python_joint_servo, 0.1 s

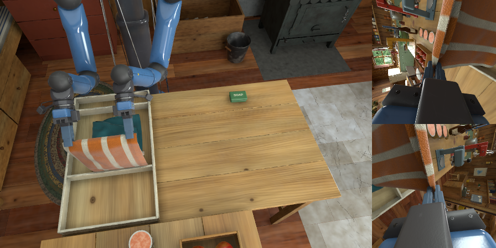R joints 0 23 120 2 -87 -91, 660 -206 315, 83 4 -56, 56 3 83, 8. L joints -29 28 111 -26 -87 -70, 650 12 315, 83 4 -56, -56 -3 -83, 9. Torso joints 667. Base. Camera 1114 176 1107, -53 5 -85, 10 100 0
right.servo_j([-0.004, 0.394, 2.097, 0.035, -1.515, -1.597])
right.gripper.move(0.008)
left.servo_j([-0.505, 0.485, 1.934, -0.453, -1.525, -1.216])
left.gripper.move(0.009)
torso.move(0.667)
base.move(0.000, 0.000, 0.000)

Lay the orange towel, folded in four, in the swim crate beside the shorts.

right.servo_j([-0.006, 0.415, 2.006, 0.034, -1.433, -1.600])
right.gripper.move(0.005)
left.servo_j([-0.478, 0.502, 1.850, -0.438, -1.446, -1.203])
left.gripper.move(0.005)
